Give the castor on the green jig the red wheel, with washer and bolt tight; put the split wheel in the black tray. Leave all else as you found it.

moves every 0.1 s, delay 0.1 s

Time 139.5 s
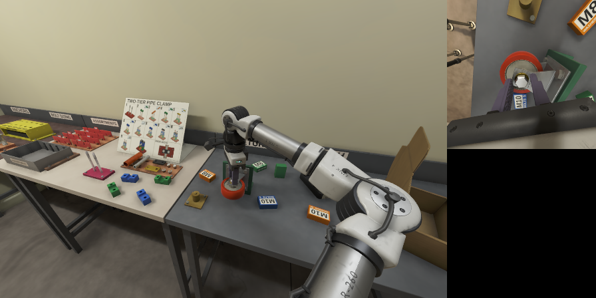C530 R506593367500600500470500595032e565554300

R500499499500442500500e500497499
R500500500500442500500
R500500500500442500500e500501500
R500500500500442500500e499498500
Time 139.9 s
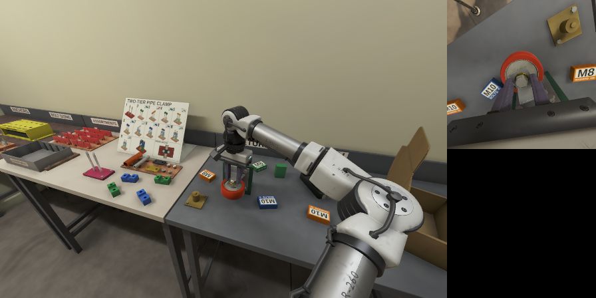C530 R506593367500600500410500544032e566554300

R500500500500454500500e499494498
R500500500500475500500
R500500500
hold
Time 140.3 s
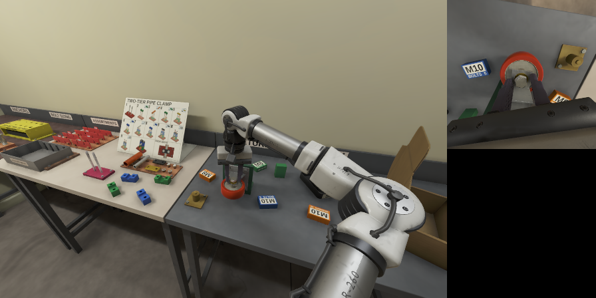C530 R506593367500600500400500494032e565553300

R500500500500501500468
hold
R500500500
hold
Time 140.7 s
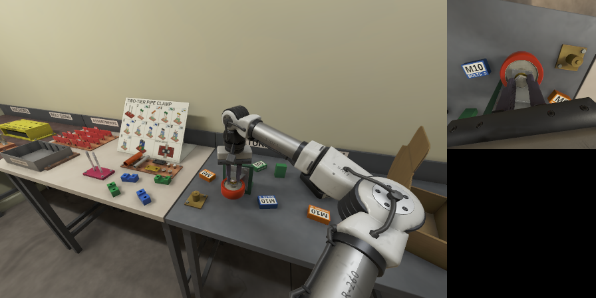C530 R507593367500600500400500494021e565553300

hold
hold
R500500500500512500500
R500500500500533500500
R500500500500550500500
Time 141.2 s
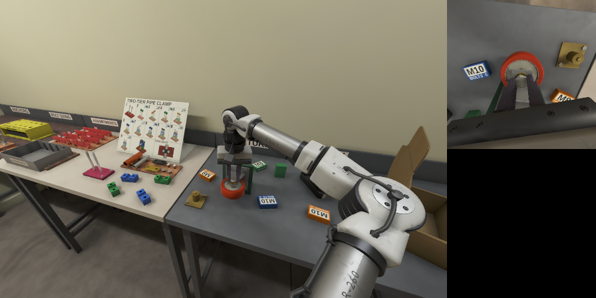C530 R507593367500600500400500505020e565552299

R500500500500557500500
R500500500500558500500
R500500500500558500500
R500500500500558500500e498491497
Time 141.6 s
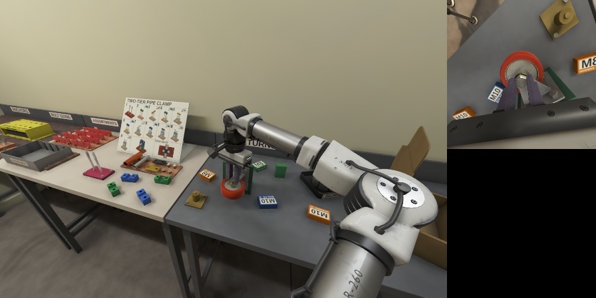C530 R507593367500600500432500574020e565547298

R500500500500558500500e499495499
R500500500500558500500e500499500
R500500500500558500500e500501501
R500500500500558500500
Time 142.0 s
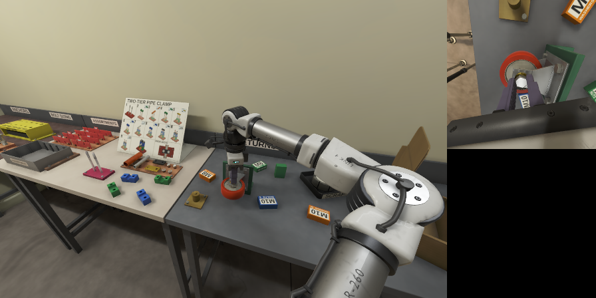C530 R506593367500600500506500600020e564545297

R500500500500558500500e500502501
R500500500500558500500
R500500499500557500500e501505502
R500500499500558500500e500501501
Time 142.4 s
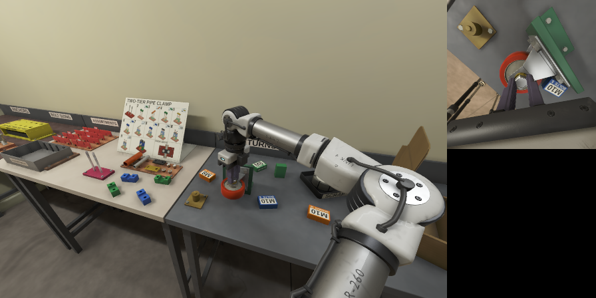C530 R506593367500600500576500565020e564544297

R500500499499558500500
R500500499499558500500e499499501
R500500499499558500500
R500500499499558500500e501505502
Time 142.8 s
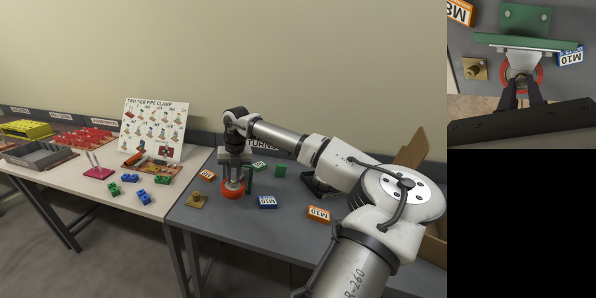C530 R507593367500600500600500491020e564544296

R500500499499558500500e500502501
R499500499499558500500e500503502
R499500499499558500500e500502501
R499500499499558500500e499499500
